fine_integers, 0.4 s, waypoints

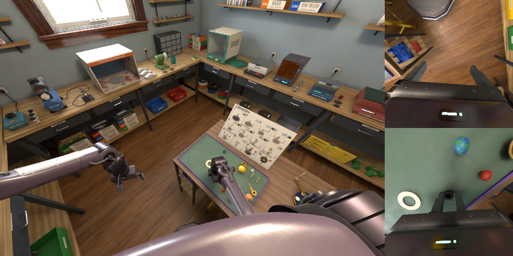R 391 -234 22, -1 0 -100, -98 21 1, 24. L 458 234 139, 0 0 -100, 0 100 0, 110. Base. Camera 132 -20 854, 64 -17 -75, -26 -97 0
39108,-23368,2176,19740,-24414,-110,2434,45824,23444,13925,6,31414,-12,11000,0,0,0

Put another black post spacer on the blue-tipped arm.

39033,-23554,3903,19746,-24424,-103,0,45843,23447,13914,7,31421,7,11000,-9,-2,-1
